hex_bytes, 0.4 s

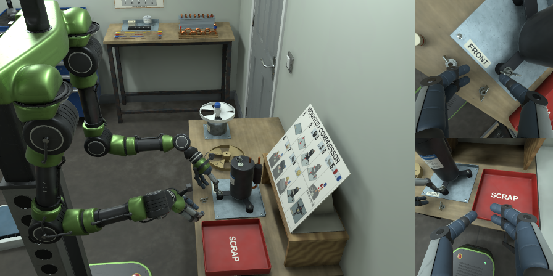R -31 1035 974, 66 71 24, 34 0 -94, 23, tips 0 -20 145, 12 19 147, -12 19 147. L 19 1153 1230, 31 95 -5, 69 -26 -67, 51, tips 0 35 145, 12 -33 147, -12 -33 147. Base. Camera 2017, 0 59 81, 100 -1 0

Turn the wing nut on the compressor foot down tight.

800800800800800800D1B8008008008008008008008008008C18B1855800800800A268007E7803800800800800800800800800800
